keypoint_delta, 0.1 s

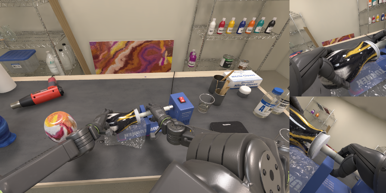R 23 531 462, -32 78 53, -27 -61 74, 37, tips 13 14 105, 18 64 106, 3 64 105, -10 65 102, -23 66 92. L -142 518 391, 41 84 35, 24 27 -93, 81, tips 13 9 102, 18 -97 98, 3 -99 97, -11 -100 96, -24 -97 79. Camera 607, 0 67 74, 100 0 0

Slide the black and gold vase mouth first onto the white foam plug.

R500500501501503496499498503t500500500i500500500m500500500r500500500l500500500 L500501502499499504501502495t501477504i499521506m500509504r500503502l500503503
